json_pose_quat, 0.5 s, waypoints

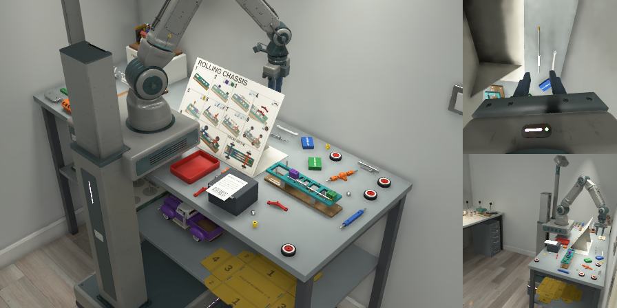R 476 -199 187, 0 2 -100, 99 14 0, 39. Base. Camera -931 -1278 1134, 61 56 -57, 68 -74 0
{"arm": {"position": [0.476, -0.199, 0.187], "rotation": [0.008, -0.654, -0.756, -0.008], "gripper": 0.039}, "base": [0.000, 0.000, 0.000]}

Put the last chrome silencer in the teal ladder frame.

{"arm": {"position": [0.471, -0.218, 0.039], "rotation": [-0.003, -0.686, -0.728, 0.002]}}
